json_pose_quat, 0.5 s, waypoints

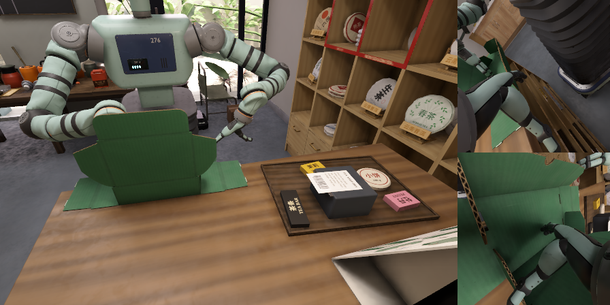R 460 -69 891, 42 -33 -85, -12 90 -41, 81, tips 12 -31 89, 17 110 90, 4 111 90. L 317 252 886, 0 17 -98, 1 98 17, 81, tips 13 31 89, 18 -111 89, 3 -111 90. Base. Camera 1007 64 1336, -81 20 -55, 24 97 0
{"right": {"position": [0.460, -0.069, 0.891], "rotation": [0.196, -0.105, 0.955, -0.194], "gripper": 0.081, "thumb": [0.012, -0.031, 0.089], "index": [0.017, 0.110, 0.090], "middle": [0.004, 0.111, 0.090]}, "left": {"position": [0.317, 0.252, 0.886], "rotation": [0.001, 0.006, 0.996, 0.087], "gripper": 0.081, "thumb": [0.013, 0.031, 0.089], "index": [0.018, -0.111, 0.089], "middle": [0.003, -0.111, 0.090]}, "base": [0.000, 0.000, 0.000]}

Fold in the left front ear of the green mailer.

{"right": {"position": [0.463, -0.069, 0.878], "rotation": [0.194, -0.106, 0.954, -0.205], "thumb": [0.014, -0.029, 0.091], "index": [0.023, 0.114, 0.087], "middle": [0.003, 0.111, 0.090]}, "left": {"position": [0.383, 0.214, 0.901], "index": [0.018, -0.110, 0.089], "middle": [0.003, -0.111, 0.091]}, "base": [0.000, 0.000, -0.001]}
